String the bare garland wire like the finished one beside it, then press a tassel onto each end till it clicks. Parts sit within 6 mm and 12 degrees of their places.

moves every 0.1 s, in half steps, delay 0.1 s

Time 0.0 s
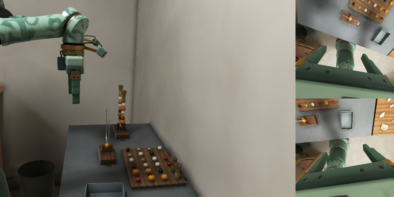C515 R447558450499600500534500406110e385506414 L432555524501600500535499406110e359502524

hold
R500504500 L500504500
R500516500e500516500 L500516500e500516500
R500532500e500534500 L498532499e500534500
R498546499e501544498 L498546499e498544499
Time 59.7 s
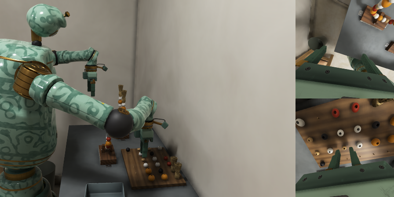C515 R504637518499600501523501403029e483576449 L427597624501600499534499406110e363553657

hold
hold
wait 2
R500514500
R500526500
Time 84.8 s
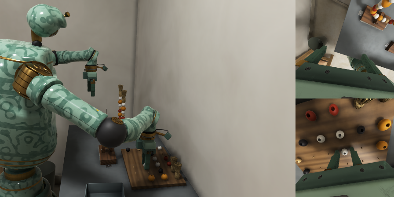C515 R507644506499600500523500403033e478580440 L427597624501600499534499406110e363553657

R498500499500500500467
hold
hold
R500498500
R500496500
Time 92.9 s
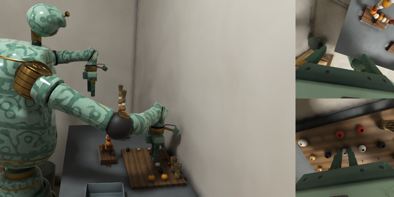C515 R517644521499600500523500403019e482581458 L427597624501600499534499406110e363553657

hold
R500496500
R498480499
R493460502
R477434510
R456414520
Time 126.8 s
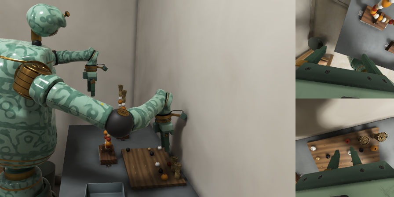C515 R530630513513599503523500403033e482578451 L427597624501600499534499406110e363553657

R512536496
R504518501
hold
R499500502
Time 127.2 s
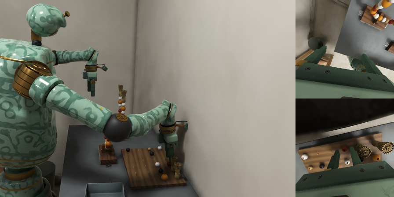C515 R533637511514599503523500403033e481580452 L427597624501600499534499406110e363553657

hold
hold
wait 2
R500512500
R500526500
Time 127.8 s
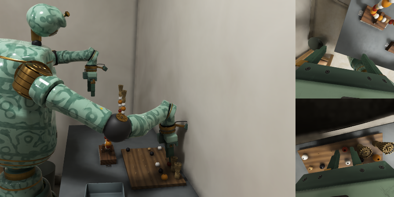C515 R533637512514599504523500403033e481581452 L427597624501600499534499406110e363553657

R498530499
R500524500
R500516500
R497508501
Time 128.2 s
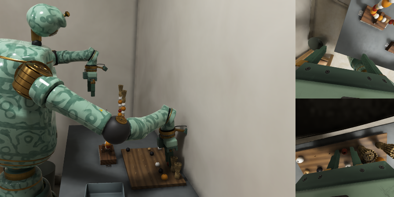C515 R533643512514599504523500403033e480583453 L427597624501600499534499406110e363553657

R498502499
hold
R500498500500500500467
hold
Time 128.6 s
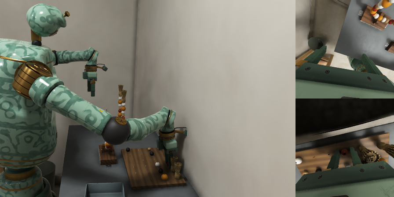C515 R533644512514599504523500403033e480583453 L427597624501600499534499406110e363553657

hold
hold
R498496499
R498484499
R496466500
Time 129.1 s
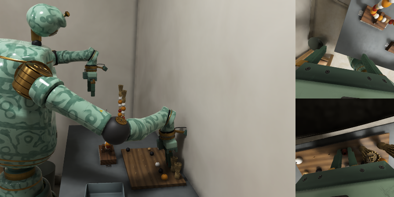C515 R533643512514599504523500403019e480583453 L427597624501600499534499406110e363553657

R479444511
R458428520
R440422529
R432424534
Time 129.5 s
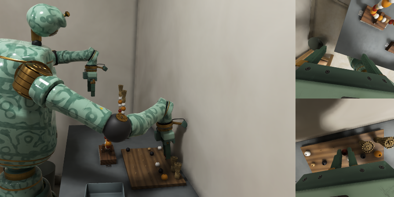C515 R527631515515599504523500403019e482578450 L427597624501600499534499406110e363553657

R426430536
R422434537
R419436540
R419438540
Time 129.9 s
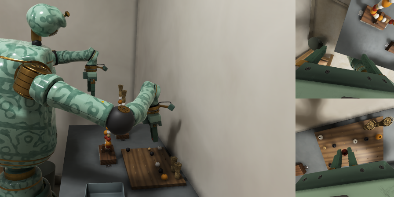C515 R512616522515599504523500403019e485570452 L427597624501600499534499406110e363553657

R418440542
R415442543
R414444542
R414446542
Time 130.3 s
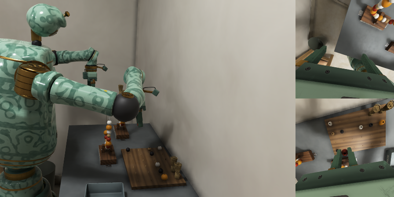C515 R495604531515599504523500403019e488559459 L427597624501600499534499406110e363553657

R413448544
R410452545e504446563
R408456544e498450568
R411464543
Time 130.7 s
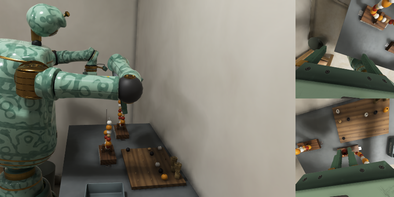C515 R476593540515599503523500403019e489547472 L427597624501600499534499406110e363553657

R421478539
R434494533
R460510521
R479518509
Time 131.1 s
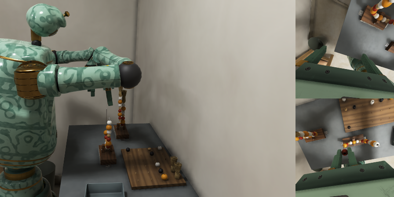C515 R461590548515599503523500403019e487541483 L427597624501600499534499406110e363553657

R493514502
hold
hold
hold
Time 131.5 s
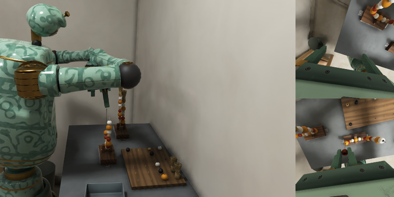C515 R460592549514599503523500403019e487543484 L427597624501600499534499406110e363553657

R501502498
R501506498
R500510500
R500510500e502516501
R500510500
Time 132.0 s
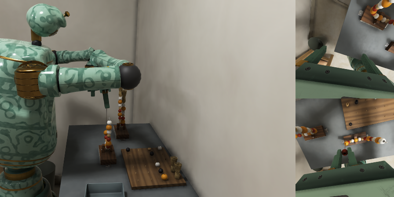C515 R460594549514599503523500403019e487545484 L427597624501600499534499406110e363553657

R498510499
R498508499
hold
hold
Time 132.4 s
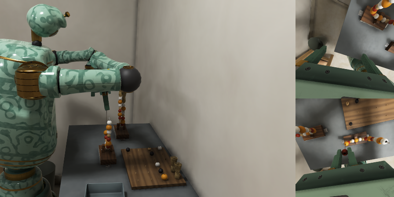C515 R460596549514599503523500403019e487546484 L427597624501600499534499406110e363553657

hold
R500512500
R500524500
R498536499
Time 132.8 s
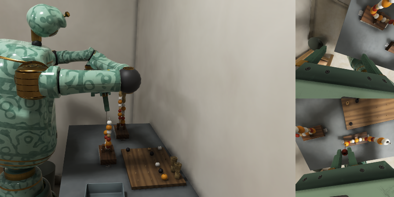C515 R460599549514599503523500403019e487548484 L427597624501600499534499406110e363553657

R498540499
R499536497e499536497
R501528498e499532497
R500518500
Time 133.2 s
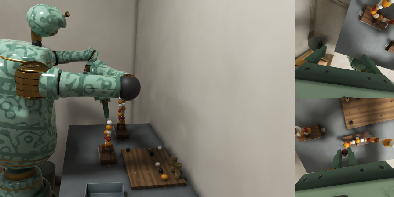C515 R460606548514599503523500403019e487555483 L427597624501600499534499406110e363553657

R500510500500502500513
hold
R498500499
hold
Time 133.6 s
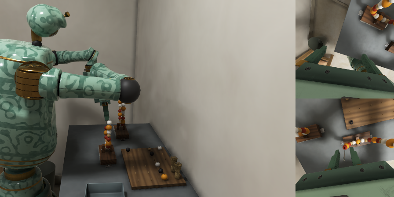C515 R460608548514599503522500402032e487556483 L427597624501600499534499406110e363553657

R498496499500498500497
R500482500
R500464500
R498442499
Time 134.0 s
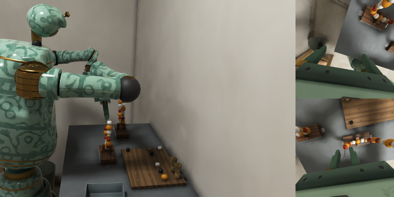C515 R460604549514599503523500403029e487553483 L427597624501600499534499406110e363553657

R501428498499500502500e501446498
R511438498498500506500
R529462498500502506500
R556496498500502506500
